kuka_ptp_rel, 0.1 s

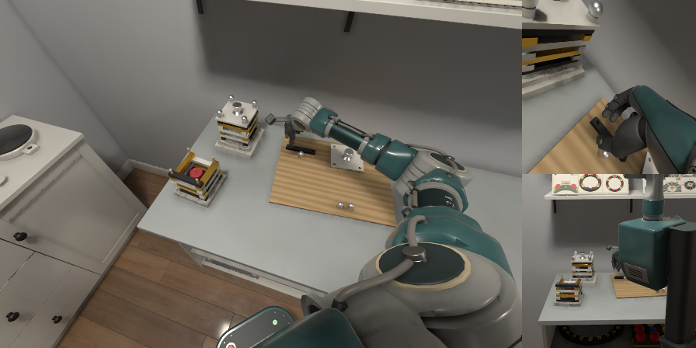R joints 37 58 -44 86 37 -60 49, 598 -396 89, -1 -1 -100, 92 -39 0, 28, tips 15 25 125, 23 69 126, 6 69 125, -10 40 66, -21 39 60. Torso joints 759. Base. Head -26 54. Camera 119 -38 671, 53 -26 -81, -44 -90 0

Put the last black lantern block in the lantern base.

PTP_REL {A1 0.14, A2 -0.78, A3 -0.02, A4 -1.71, A5 -1.43, A6 -0.93, A7 2.86}
GRIP(27.9)
SET_torso({t1 0.8})
